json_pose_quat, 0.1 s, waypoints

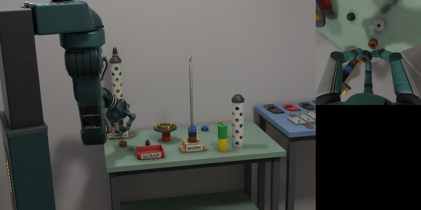R 335 497 82, 25 37 -90, -97 10 -23, 29, tips 0 -26 152, 15 9 150, -23 13 152. Base. Camera -251 -1392 721, 36 90 -26, 92 -38 -4
{"arm": {"position": [0.335, 0.497, 0.082], "rotation": [0.222, -0.671, 0.706, 0.051], "gripper": 0.029, "thumb": [0.000, -0.026, 0.152], "index": [0.015, 0.009, 0.150], "middle": [-0.023, 0.013, 0.152]}, "base": [0.000, 0.000, 0.000]}

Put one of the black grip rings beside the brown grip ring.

{"arm": {"position": [0.333, 0.498, 0.068], "rotation": [0.222, -0.671, 0.706, 0.052], "gripper": 0.015, "thumb": [0.000, -0.019, 0.150], "index": [0.014, 0.008, 0.149], "middle": [-0.015, 0.009, 0.149]}}
